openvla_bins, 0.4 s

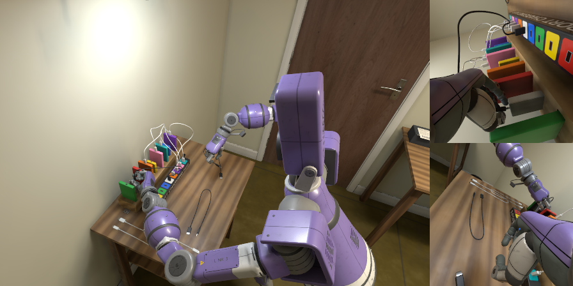R -4 89 1303, -11 76 64, -67 42 -61, 10, tips 17 30 106, 18 65 108, 6 43 74, -10 40 66. L -349 161 1157, -87 -6 48, -39 68 -62, 8, tips 10 -39 121, 25 -63 126, 3 -61 126, -10 -43 56. Base. Camera 1049, 8 -74 -66

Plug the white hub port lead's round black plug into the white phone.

128 128 128 128 128 128 26 128 128 128 128 128 128 128 128 128 128 128 128 131 124 126 113 125 131 23 133 125 129 127 134 127 130 133 127 128 130 136 128 128 128
